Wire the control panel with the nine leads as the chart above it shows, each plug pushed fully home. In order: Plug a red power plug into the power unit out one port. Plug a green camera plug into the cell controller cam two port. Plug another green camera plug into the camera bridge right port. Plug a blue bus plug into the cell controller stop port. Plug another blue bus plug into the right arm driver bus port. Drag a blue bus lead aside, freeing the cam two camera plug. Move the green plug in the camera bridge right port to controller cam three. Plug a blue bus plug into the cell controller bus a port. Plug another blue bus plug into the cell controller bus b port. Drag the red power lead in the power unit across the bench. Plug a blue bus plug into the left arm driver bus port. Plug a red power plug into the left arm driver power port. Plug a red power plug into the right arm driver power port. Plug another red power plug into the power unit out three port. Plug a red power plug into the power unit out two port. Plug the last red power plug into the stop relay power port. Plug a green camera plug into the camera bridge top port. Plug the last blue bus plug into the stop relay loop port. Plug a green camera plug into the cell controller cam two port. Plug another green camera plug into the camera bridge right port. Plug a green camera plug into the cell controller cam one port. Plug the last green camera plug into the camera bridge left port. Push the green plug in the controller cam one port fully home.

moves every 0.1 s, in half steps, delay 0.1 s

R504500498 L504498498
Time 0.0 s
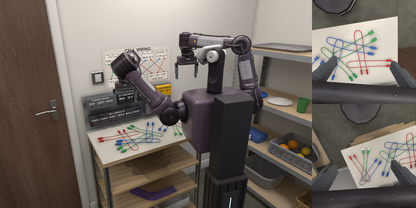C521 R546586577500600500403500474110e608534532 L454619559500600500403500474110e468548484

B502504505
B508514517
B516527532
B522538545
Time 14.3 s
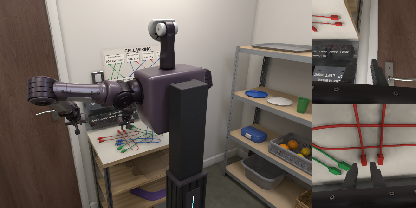C521 R438693616476585547411500454025e523599589 L381647548477564573405500470029e402558434

R502518505
R501510503500500500500
R502504501
hold
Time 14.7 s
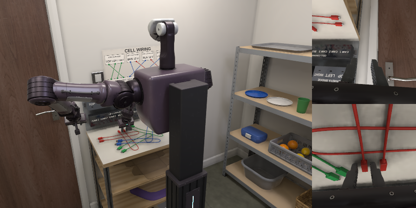C521 R438697617477585546411500454025e521601587 L381647548477564573405500470029e402558434

hold
R504498497500500500475
hold
R503498499
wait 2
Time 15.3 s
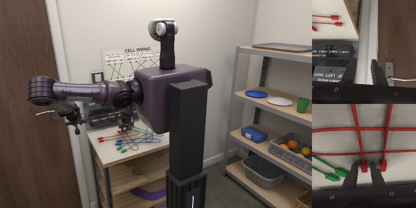C521 R438697617477585546411501454025e521601587 L381647548477564573405500470029e402558434

hold
hold
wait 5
R504498500
R505496498
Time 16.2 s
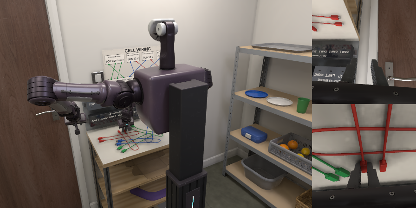C521 R438697617477586546411501454012e522601588 L381647548477564573405500470029e402558434

hold
R503498499
hold
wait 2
R505482496
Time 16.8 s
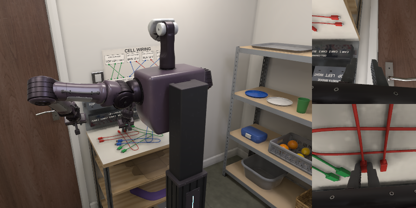C521 R438697617477586546411501454012e522601588 L381647548477564573405500470029e402558434

R506462494
R509444491
R511432483e513468518
R514424478500498500500e514464519
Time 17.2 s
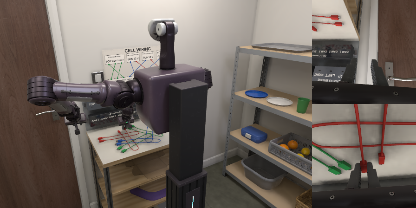C521 R439688616476585546411500454012e525595592 L381647548477564573405500470029e402558434

R515420476502496501500e517464519
R518418476504492502500e523462520
R517416477505486503500e528458520
R514416483507482504500e531456519
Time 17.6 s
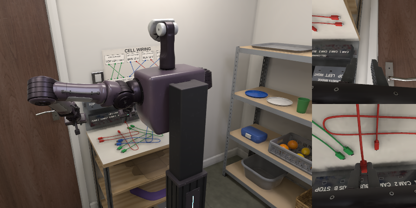C521 R442670610473584547414500450012e531587597 L381647548477564573405500470029e402558434

R512418486507482504500
R510418485506480506500
R510418485506480506500
R512418486508480507500e536458513
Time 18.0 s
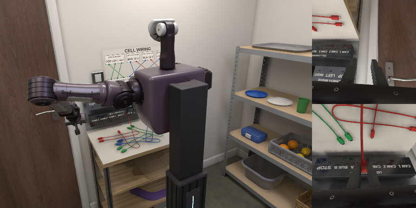C521 R444652607463581546422500437012e540578601 L381647548477564573405500470029e402559434

R512418486508480507500
R512418486506480506500
R510420485506480506500
R510418485505480507500
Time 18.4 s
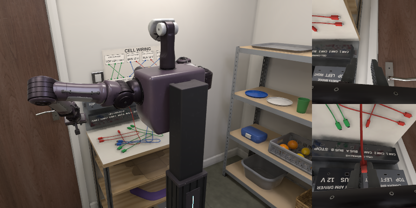C521 R446634604452576544432500426012e549570603 L381647548477564573405500470029e402559434

R512418486505480507500e545470502
R512420486505480507500e544466499
R512418486505480507500
R512418486505480507500
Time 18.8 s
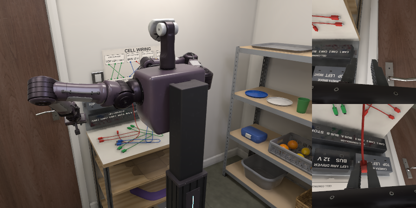C521 R448619602443572540443500418012e557565603 L381647548477564573405500470029e402559434

R512418486505480507500
R512418486504480509500
R513418484504480509500
R512418486502480508500e534480492
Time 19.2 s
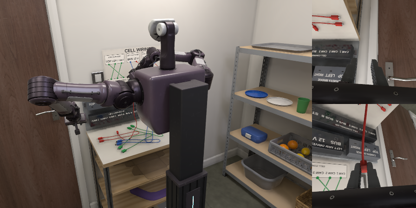C521 R451599599432566532458500409012e568560602 L381647548477564573405500470029e402559434

R512420486502480508500e533480491
R510418485504480509500
R510418485501480510500
R512418486501480510500
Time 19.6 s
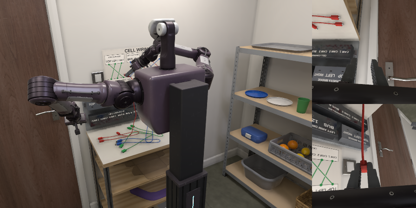C521 R453581595424561522472500404012e575556600 L381647548477564573405500470029e402559434

R514418487502480508500
R513418484501480510500
R513418484501480510500e516486491
R512418486501480510500e512484491
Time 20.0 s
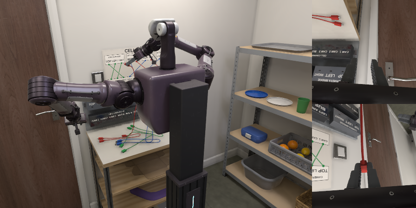C521 R455563592417555510487499401012e580554598 L381647548477564573405500470029e402559434

R512418486500480509500e506486494
R512422486500482509500
R511428488500484509500
R510442490501486507500
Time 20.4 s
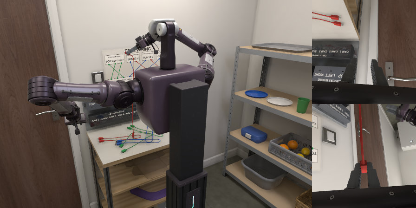C521 R457546590413550498502499400012e580551597 L381647548477564573405500470029e402559434

R509456491500488504500
R506476494
R504490497499498502500
hold
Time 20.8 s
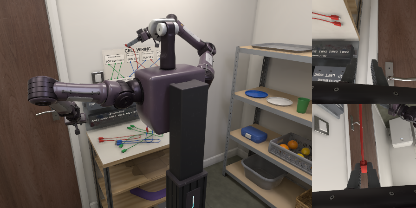C521 R458538588412547492509499400012e580550597 L381647548477564573405500470029e402559434

hold
hold
hold
R504500497
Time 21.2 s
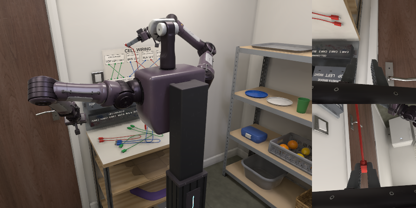C521 R458538589412547492509499400012e580550597 L381647548477564573405500470029e402559434

hold
R505500498
hold
hold
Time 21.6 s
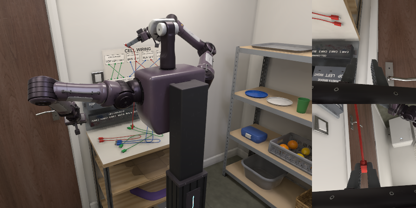C521 R458538588412547492509499400012e580550597 L381647548477564573405500470029e402559434

hold
hold
hold
hold
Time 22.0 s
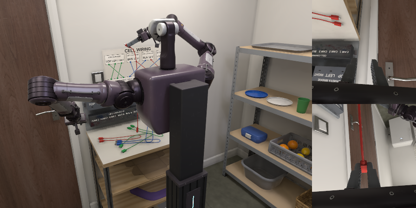C521 R458538588412547492509499400012e580550597 L381647548477564573405500470029e402559434

hold
hold
hold
hold
